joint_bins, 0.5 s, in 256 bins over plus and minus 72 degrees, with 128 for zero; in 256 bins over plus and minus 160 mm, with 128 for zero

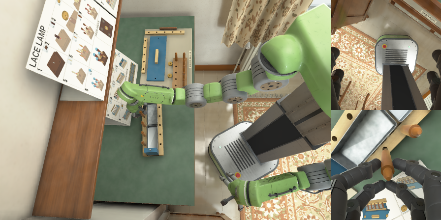R joints 29 34 21 54 128 138 79, 587 -463 117, 0 0 -100, 94 34 0, 14, tips 18 -13 146, 18 17 146, -18 6 147, -18 -8 147. L joints -16 -54 93 81 105 165 -149, 373 119 177, 0 0 -100, 0 -100 0, 126, tips 18 74 147, 18 -74 147, -18 -74 147, -18 74 147. Torso joints 757. Base. Camera 559 -8 1213, -9 -33 -94, -88 46 -8

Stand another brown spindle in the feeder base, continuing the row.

129 126 127 134 128 129 127 24 128 128 128 128 128 128 128 128 128 128 128 128 128 126 133 126 128 128 128 255 128 128 128 128 128 128 128 128 128 128 128 128 122 128 128 128
